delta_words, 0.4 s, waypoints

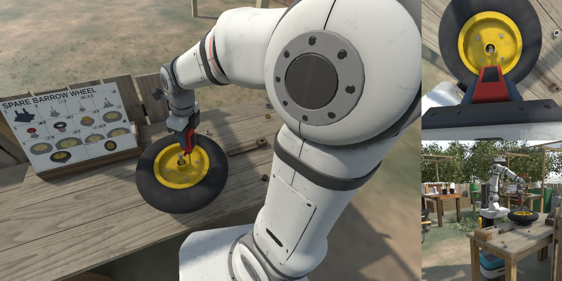R -79 455 404, -1 100 0, 42 0 91, 42. Base. Head -7 49. Camera 757, 0 75 66, 100 0 0

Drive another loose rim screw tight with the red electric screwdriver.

R right 13 up 6 away 35 tipaway 0 close 10 B500500500
